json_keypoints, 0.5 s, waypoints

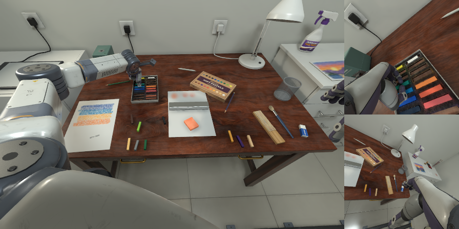R 449 -168 1080, 0 0 -100, 100 0 0, 96, tips 15 -12 123, 21 106 124, 4 106 125, -13 107 122, -28 104 102. L 621 518 761, -9 -6 -99, -78 -61 11, 0, tips 17 -34 106, 19 -55 108, 7 -43 67, -10 -41 59, -22 -40 54. Base. Camera 117 36 1325, 55 30 -78, 47 -88 0
{"right": {"points": [449.2, -168.0, 1200.5, 391.2, -168.0, 1080.5, 507.2, -168.0, 1080.4], "thumb": [15.0, -12.0, 123.1], "index": [21.1, 105.6, 124.2], "middle": [4.0, 106.3, 125.3], "ring": [-12.5, 106.7, 121.6], "little": [-28.1, 104.4, 102.2]}, "left": {"points": [631.4, 526.1, 880.7, 613.2, 512.3, 762.5, 628.8, 524.6, 760.3], "thumb": [17.4, -34.5, 106.4], "index": [19.1, -54.6, 107.9], "middle": [6.6, -43.4, 67.0], "ring": [-10.0, -41.2, 59.1], "little": [-21.6, -40.4, 53.9]}, "base": [0.0, 0.0, 0.000]}

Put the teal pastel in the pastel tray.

{"right": {"points": [449.4, -168.1, 1200.4, 391.3, -168.1, 1080.4, 507.3, -168.1, 1080.3]}, "left": {"points": [630.6, 527.8, 879.5, 612.4, 514.1, 761.2, 628.1, 526.4, 759.1], "thumb": [17.6, -37.8, 105.0], "index": [19.6, -51.4, 106.2], "middle": [6.5, -43.9, 66.4], "ring": [-10.1, -41.4, 59.3], "little": [-21.3, -40.4, 54.0]}, "base": [0.1, -0.1, 0.000]}
